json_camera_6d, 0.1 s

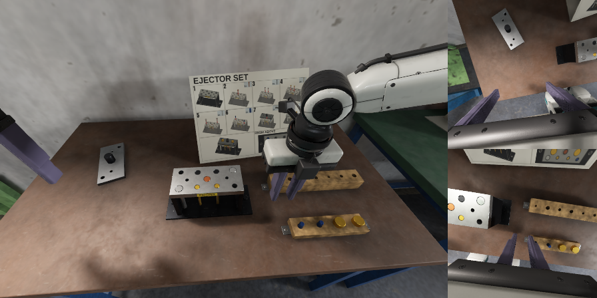R 142 110 437, 0 70 71, 100 -5 5, 30. L -374 46 318, 0 71 71, 100 -1 0, 128. Base. Camera 507, 0 -71 -71
{"right": {"position": [0.142, 0.110, 0.437], "rotation": [-0.071, -0.709, 0.701, 0.997, -0.048, 0.052], "gripper": 0.030}, "left": {"position": [-0.374, 0.046, 0.318], "rotation": [-0.005, -0.705, 0.709, 1.000, -0.005, 0.001], "gripper": 0.128}, "base": [0.000, 0.000, 0.000]}

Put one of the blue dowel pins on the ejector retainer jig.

{"right": {"position": [0.179, 0.143, 0.438], "rotation": [-0.069, -0.704, 0.706, 0.998, -0.050, 0.048], "gripper": 0.030}, "left": {"position": [-0.374, 0.046, 0.318], "rotation": [-0.005, -0.705, 0.709, 1.000, -0.004, 0.003], "gripper": 0.128}, "base": [0.000, 0.000, 0.000]}
